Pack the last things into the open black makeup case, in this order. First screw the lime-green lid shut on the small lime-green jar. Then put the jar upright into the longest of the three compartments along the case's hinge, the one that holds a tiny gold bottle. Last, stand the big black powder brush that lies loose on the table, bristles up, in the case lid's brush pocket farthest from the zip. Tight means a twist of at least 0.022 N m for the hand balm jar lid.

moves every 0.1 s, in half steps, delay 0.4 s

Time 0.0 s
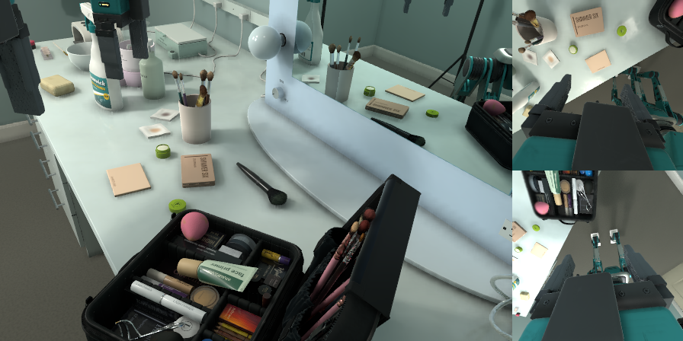C535 R446547328500600500480500402094e412504263 L447570429500600500480500402094e380511460

hold
R500506500 L500506500
R500520500e500518500 L500520500e500518500
R500536500e500536500 L500536500e500536500
R500546500e500544500 L500546500e500544500
R500548500e502546500 L500548500e500544502
R500544500e502542500 L500544500e500542500
R500534500e498536500 L500534500e500538500
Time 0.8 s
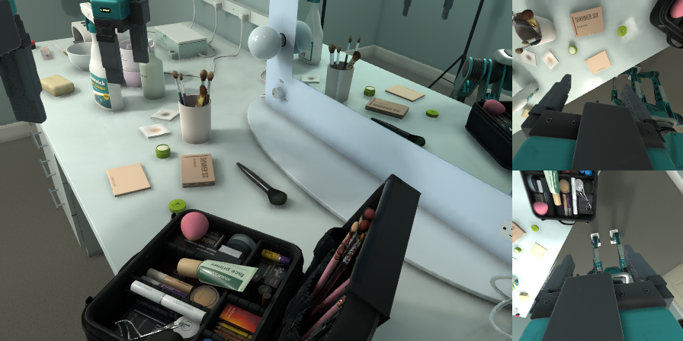C535 R446551328500600500480500402094e412506263 L447573429500600500480500402094e380513460

R500520500e496528503 L500520500e498528498
hold
hold
hold
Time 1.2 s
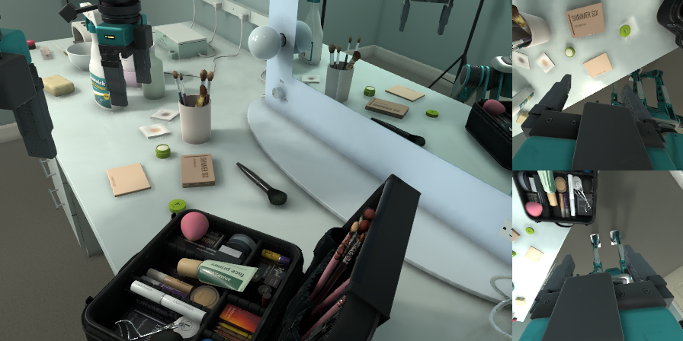C535 R446561328500600500480500402094e412516263 L447583429500600500480500402094e381523460

hold
hold
L500502500
L501506506500496500500
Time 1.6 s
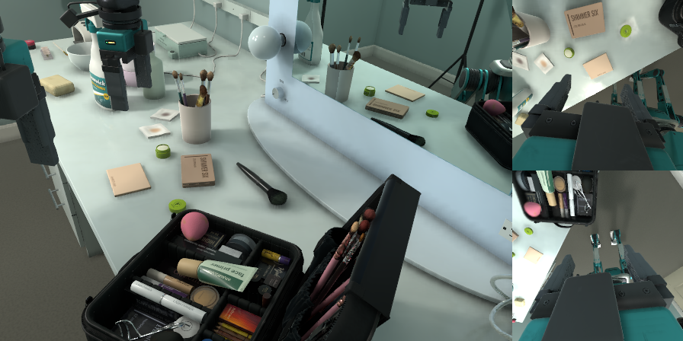C535 R446562328500600500480500402094e412519263 L447585429500600500480500402094e380526460

L505514515500488498500
L509522525501478496500e493514507
L510532531501472494500e490522510
L511542537501466494500e491520508
L512548543503462491500e489522508
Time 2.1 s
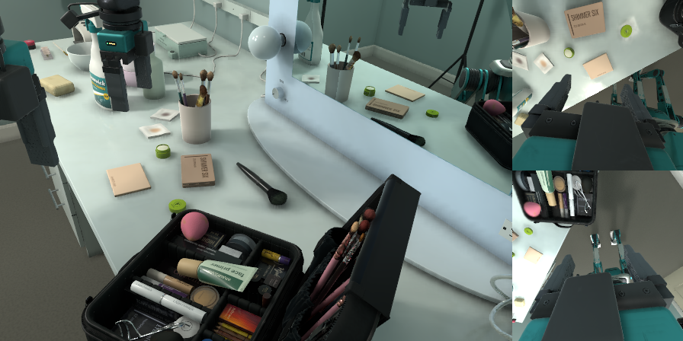C535 R446562328500600500480500402094e412520263 L447585430500600500481500402094e380526460

L510554545503460491500e490528510
L508558545503458491500e490532510
L506562544503460491500e493530507
L505562538503462493500e499524504
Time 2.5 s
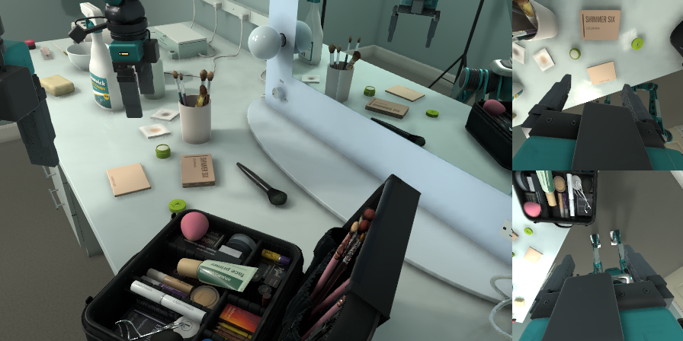C535 R446562328500600500480500402094e412520263 L450592437504600501502501400094e379530461

L504560532503466493500e503524504
L503556526503470493500e499524504
L502548520503476493500e497524505
L501540516501480496500e502516502
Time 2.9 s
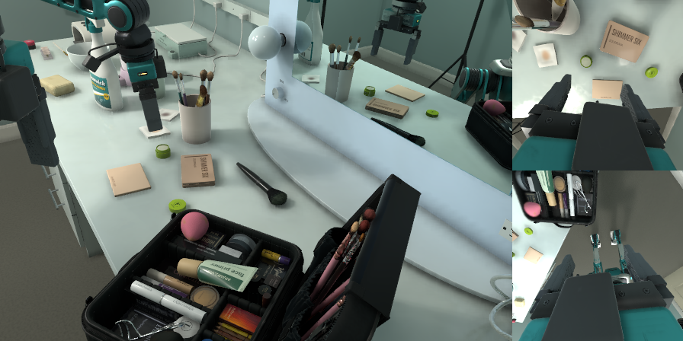C535 R446562328500600500480500402094e412519263 L452605446509599504533501406094e377537463

L502528512501486496500e500512502
L499518506502492498500
L500508502
L498504500500498500500
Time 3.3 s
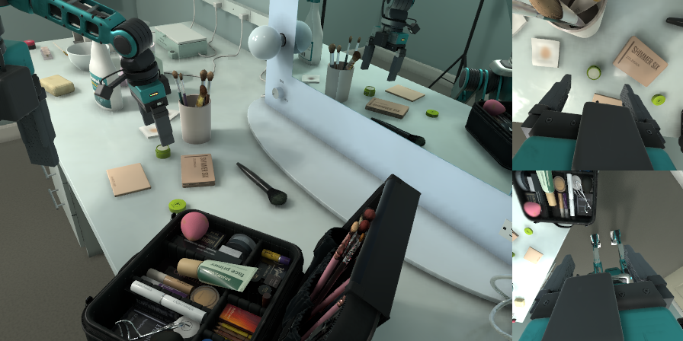C535 R446562328500600500480500402094e412519263 L452618452513599509554501416094e377542464

L500500500
hold
hold
L500508502500518500460
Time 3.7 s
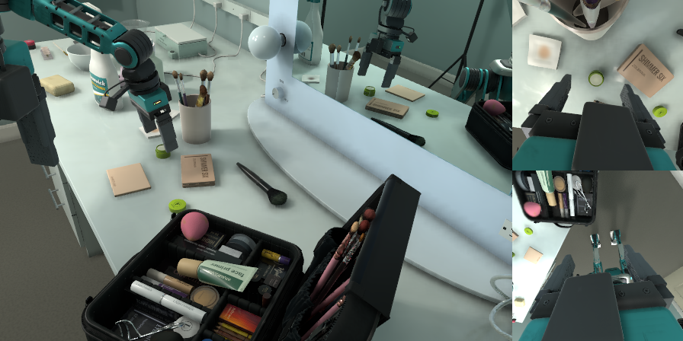C535 R446562328500600500480500402094e412519263 L452622454514599510560500420094e377544465

L500518502500536500460
L499522504502546500462
L499524504502546500500
L500526502500530500500
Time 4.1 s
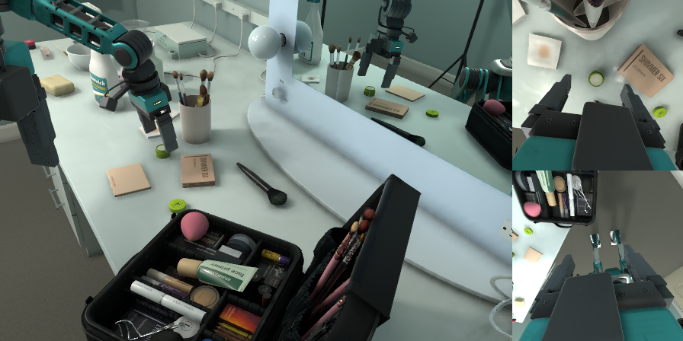C535 R446562328500600500480500402094e412519263 L452623454514598510559500419094e377544465

L502524502
L502522502
L502518502500500500474
hold
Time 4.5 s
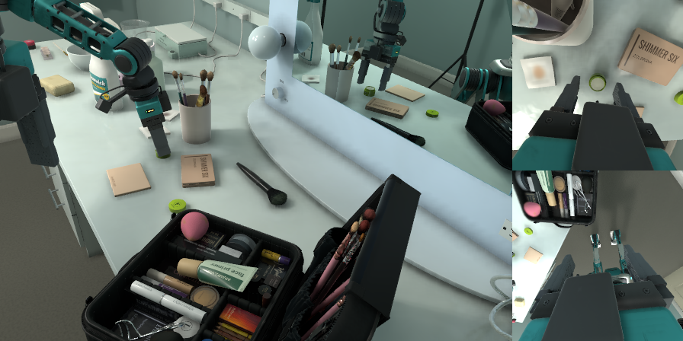C535 R446562328500600500480500402094e412519263 L452628455517598506530500405059e377543465

hold
hold
L500500500
hold
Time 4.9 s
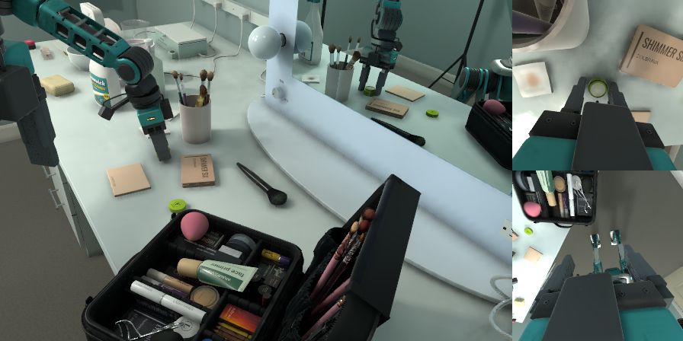C535 R446562328500600500480500402094e412519263 L453632455517598505528500404039e378545464

L500500500500500500492
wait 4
L500472498
L503448495500498500500
L518448478500488500500
L537462455500480500500
L550480438500474502500
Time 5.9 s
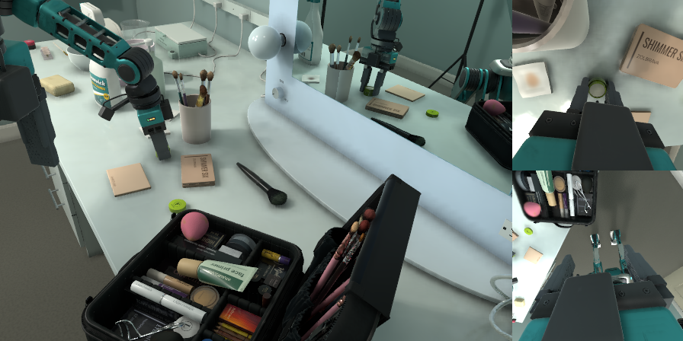C535 R446562328500600500480500402094e412519263 L453632455517598505528500404033e379545464

L558492429500468500500
L561498424500466500500
L561500422500468500500
L561500424500468500500
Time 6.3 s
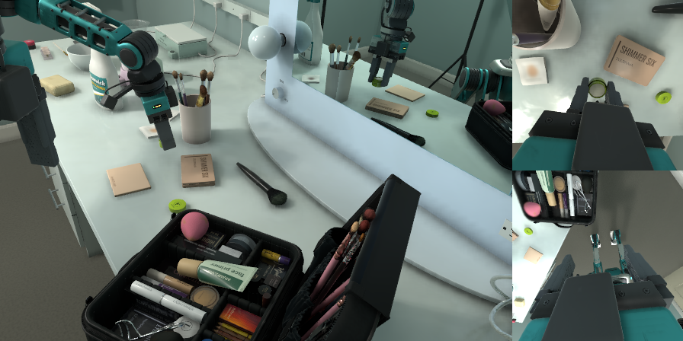C535 R446562328500600500480500402094e412519263 L458621448516598507538500408033e380546464

L561500424500468498500
L559500424500468498500
L557502425500468500500e578530437
L553508432502470500500
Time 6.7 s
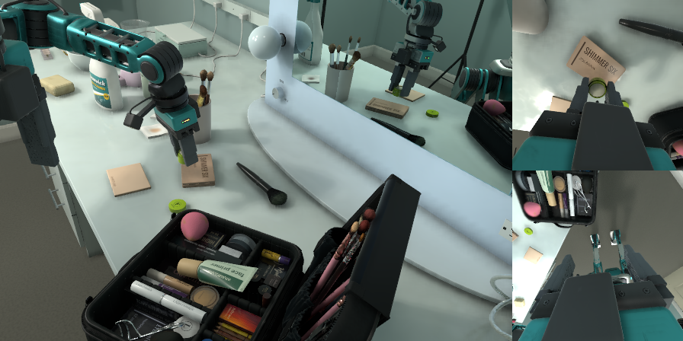C535 R446562328500600500480500402094e412519263 L472621431513599510560500420033e396560459

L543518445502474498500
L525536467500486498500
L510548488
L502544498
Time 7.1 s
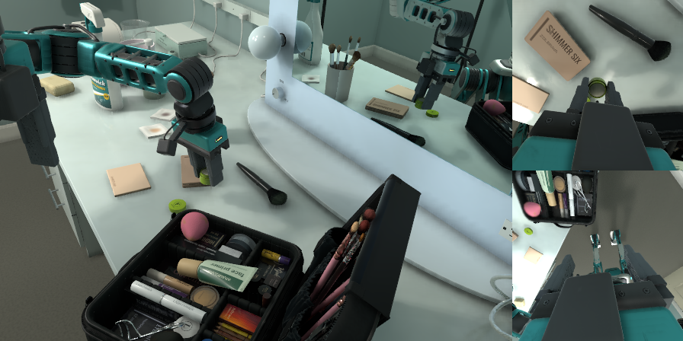C535 R446562328500600500480500402094e412519263 L485621414510599513578500438033e414570447

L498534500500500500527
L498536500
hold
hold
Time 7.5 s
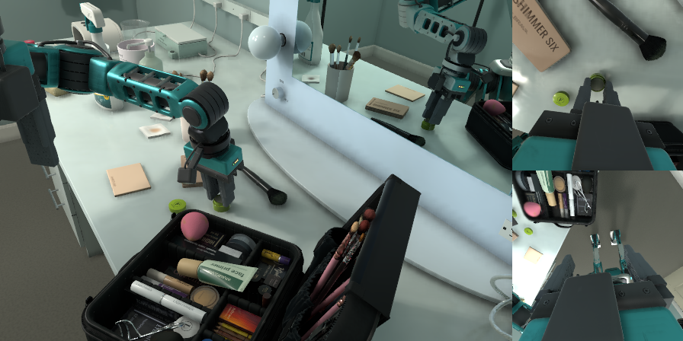C535 R446562327500600500480500402094e412519263 L490628408510598515584500445026e421575438

L499534504
hold
hold
hold
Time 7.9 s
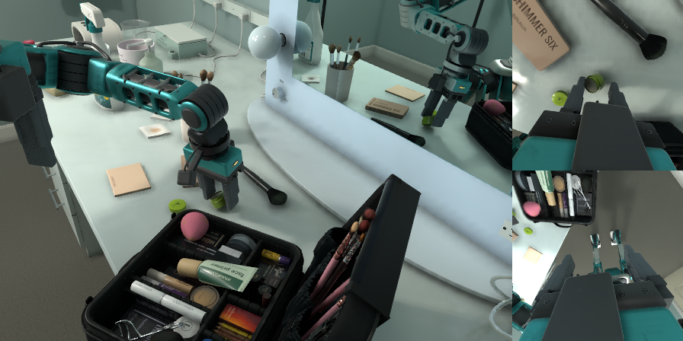C535 R446562327500600500480500402094e412519263 L489630408509598515584501445049e421575437

hold
hold
L500470500500492500500
L494442501498482500500
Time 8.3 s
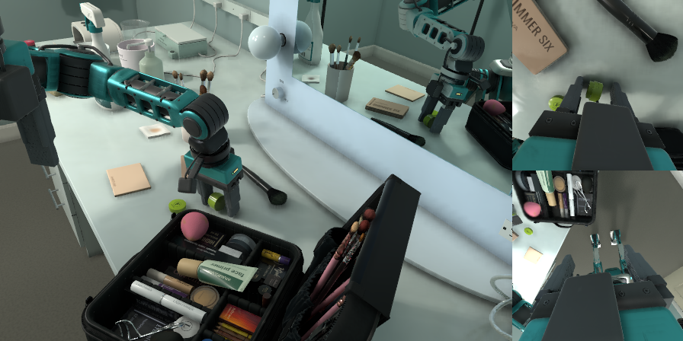C535 R446562328500600500480500402094e412519263 L489633408509598515584500445053e421576438

L478442500494462501500
L459460497491444504500
L445480498487432504500e476494527
L438496497484426503500e466496535
L442510496486432501500
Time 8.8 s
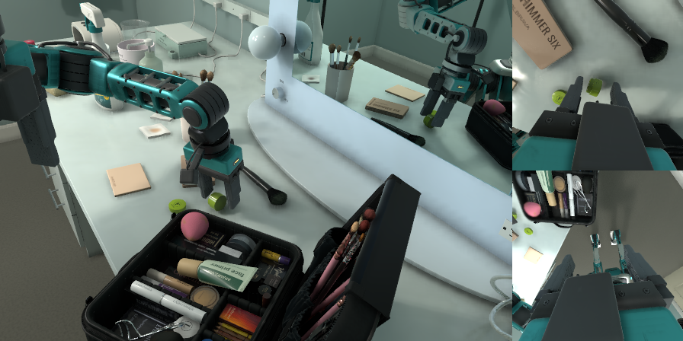C535 R446562328500600500480500402094e412519263 L489626408509599515587500451053e421575438

L451518497488440500500
L459518499490452500500
L469514499494464499500
L486508499496480501500
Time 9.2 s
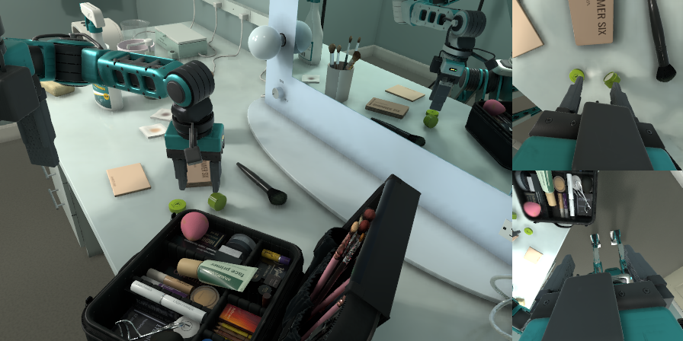C535 R446562328500600500480500402094e412519263 L478621408501600508600499498053e416573444

L496504499
L500502500500498500500
L500500500
hold
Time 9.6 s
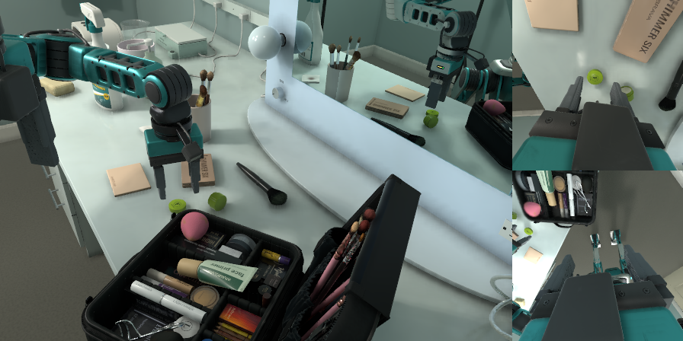C535 R446562328500600500480500402094e412519263 L469624407500600501594500535053e408573450

L502498500498500498500
L511494502486494490500
L519492505472484483500
L528488507463478474500
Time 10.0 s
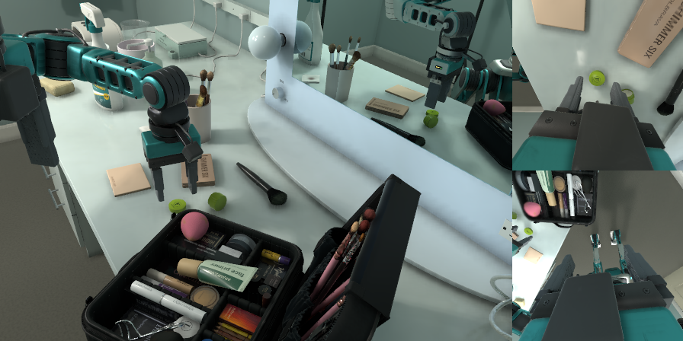C535 R446562328500600500480500402094e412519263 L468624407500600500592500539053e408573450

L532486508456476469500
L534488510454474468500
L536492510454474468500
L532498510458476469500
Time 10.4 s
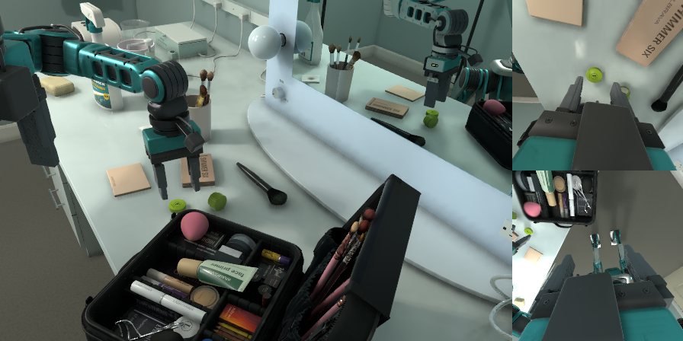C535 R446562328500600500480500402094e412519263 L470623408507599489590498544053e404571453

L526502511465478474500
L522502510472482479500
L518502507479488484500
L509502504488494492500
